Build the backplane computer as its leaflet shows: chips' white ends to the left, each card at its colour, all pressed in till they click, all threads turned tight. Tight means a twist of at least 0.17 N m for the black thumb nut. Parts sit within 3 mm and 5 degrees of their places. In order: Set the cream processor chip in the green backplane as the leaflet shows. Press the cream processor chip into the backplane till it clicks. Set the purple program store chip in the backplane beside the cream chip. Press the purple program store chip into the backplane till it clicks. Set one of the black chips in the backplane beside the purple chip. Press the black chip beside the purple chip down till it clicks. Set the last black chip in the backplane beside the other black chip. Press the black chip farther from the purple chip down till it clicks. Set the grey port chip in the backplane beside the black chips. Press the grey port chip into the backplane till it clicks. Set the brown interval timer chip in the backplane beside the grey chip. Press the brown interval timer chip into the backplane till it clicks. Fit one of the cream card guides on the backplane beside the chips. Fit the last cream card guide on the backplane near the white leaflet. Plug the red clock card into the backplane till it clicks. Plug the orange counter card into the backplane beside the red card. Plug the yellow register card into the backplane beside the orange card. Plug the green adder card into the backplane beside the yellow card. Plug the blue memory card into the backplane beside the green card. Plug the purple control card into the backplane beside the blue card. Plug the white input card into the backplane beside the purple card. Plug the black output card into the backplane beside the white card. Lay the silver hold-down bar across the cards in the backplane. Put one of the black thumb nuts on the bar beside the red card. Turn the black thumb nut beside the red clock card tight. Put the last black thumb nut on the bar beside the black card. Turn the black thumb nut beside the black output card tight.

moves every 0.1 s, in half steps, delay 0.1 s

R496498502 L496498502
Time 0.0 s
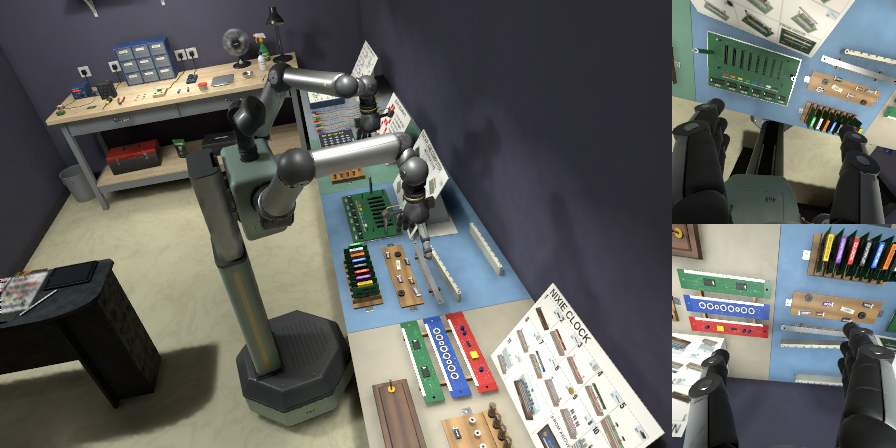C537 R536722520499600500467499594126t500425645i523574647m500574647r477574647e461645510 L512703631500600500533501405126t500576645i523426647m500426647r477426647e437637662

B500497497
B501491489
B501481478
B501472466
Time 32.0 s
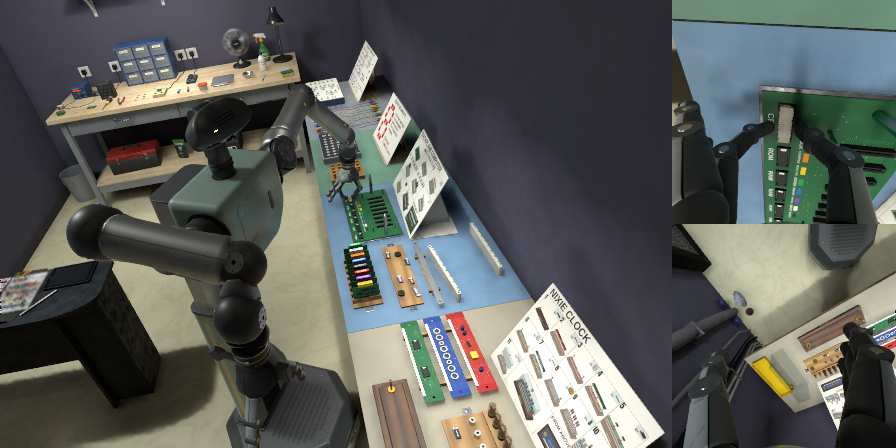C537 R454687370499600501533499594126t500425645i523574647m500574647r477574647e390610409 L481791693492600496599509511022t500521645i523404635m500482647r477406636e451659662

Li500496497
L497500499i500496496
L497500499504498498500r500497497
L496502500506496495500i500497497
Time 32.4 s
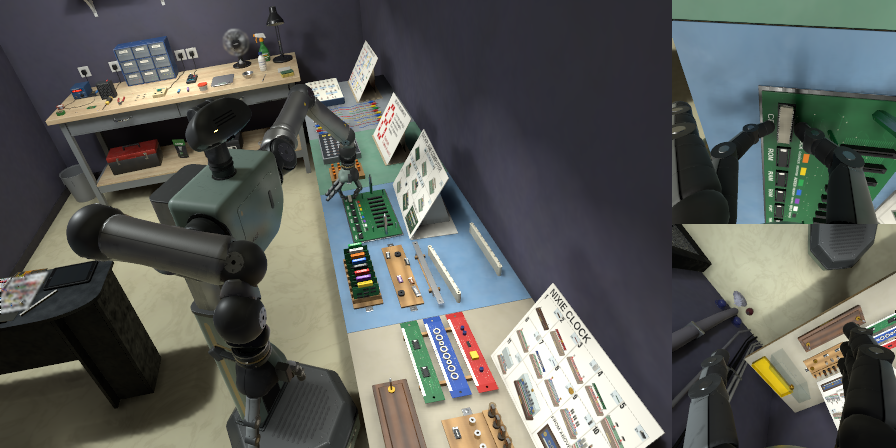C537 R454687370499600501533499594126t500425645i523574647m500574647r477574647e390610409 L481792693492600496599509512022t500521645i523400632m500482647r477399631e451659662

Lr500498498
Lr500497497
L497500499502500499500
Lt500497500m500503500r500497497
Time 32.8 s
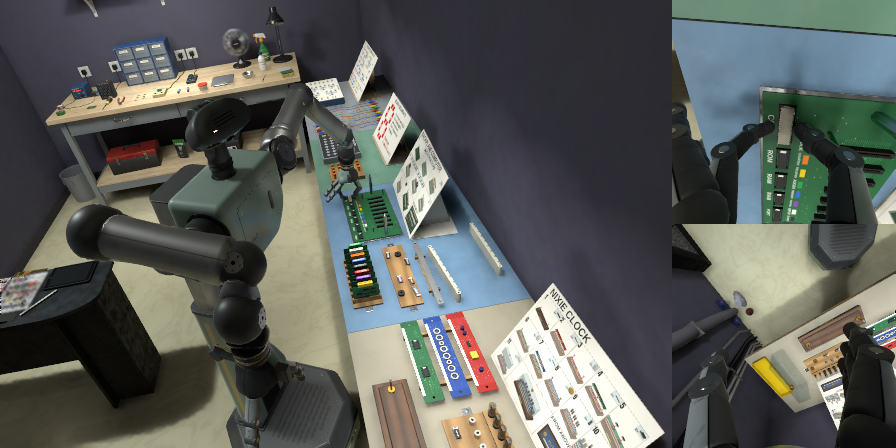C537 R454687370499600501533499594126t500425645i523574647m500574647r477574647e390610409 L480792693494600499599506513021t500521645i523398629m500482647r477400632e450658663

Lt500495500m500505500
hold
Lt500495500m500505500r500497497
Lt500499500m500501500
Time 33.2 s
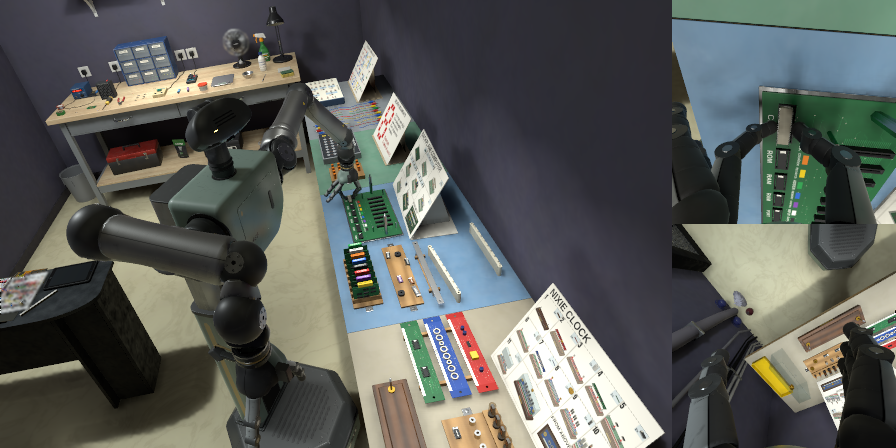C537 R454687370499600501533499594126t500425645i523574647m500574647r477574647e390610409 L480792693494600499599506513014t500517645i523398629m500485647r477400632e450658663

Lt500497499i500502502m500506498r500498499
Lt500495498i500506505m500508496r500502502
Lt500494498m500509497r500505504
Li500506505r500506505
Li500506505r500506504
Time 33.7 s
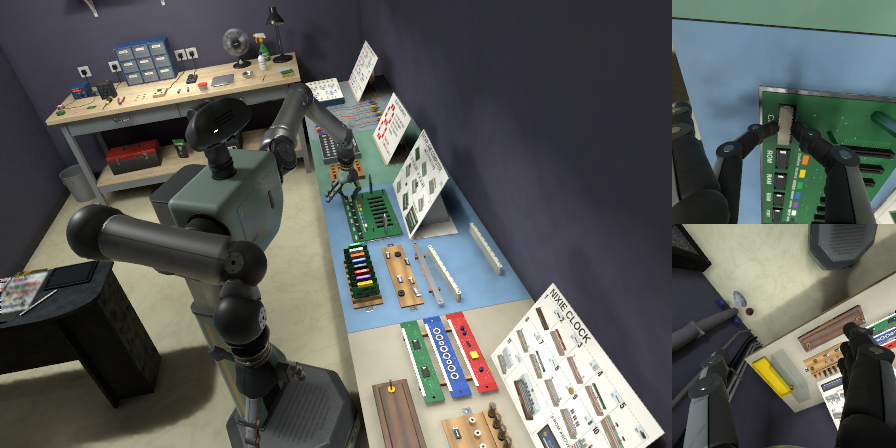C537 R454687370499600501533499594126t500425645i523574647m500574647r477574647e390610409 L480792693494600499599506513012t500517645i523402633m500487646r477402633e450658663

Li500507505r500504503
Li500507505r500503502
Lr500505503
Li500505503r500504502
